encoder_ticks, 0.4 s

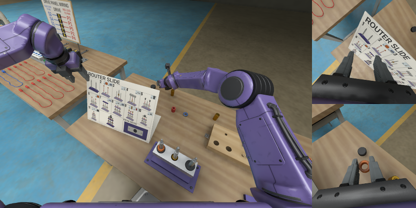R joints 113 -3 23 64 141 4 13, 748 -32 117, 69 33 -65, 44 -90 0, 27. L joints 148 57 46 101 77 94 16, 546 331 314, 34 6 -94, 18 -98 0, 51. Torso joints 685. Base. Head 0 50. Camera 127 0 637, 64 0 -77, 0 -100 0
3337,2014,2304,2775,3650,2099,2194,27,3728,2694,2573,3193,2921,3115,2229,51,685,0,0,2048,2047,2616

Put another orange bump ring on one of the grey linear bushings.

3339,2018,2309,2776,3636,2103,2202,23,3728,2694,2573,3193,2920,3115,2230,51,685,0,0,2048,2047,2616
